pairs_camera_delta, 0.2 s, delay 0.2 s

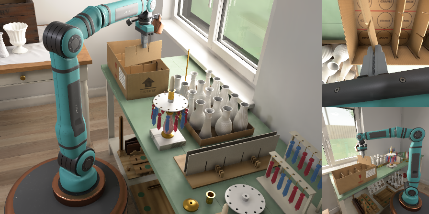R -90 -327 1741, -6 83 55, -57 -48 67, 2. Base. Camera 962, 6 -83 -55

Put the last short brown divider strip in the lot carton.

position x=+0 y=+18 z=+10 rotation rx=-0.4 ry=+4.1 rz=+2.7 grip=-2
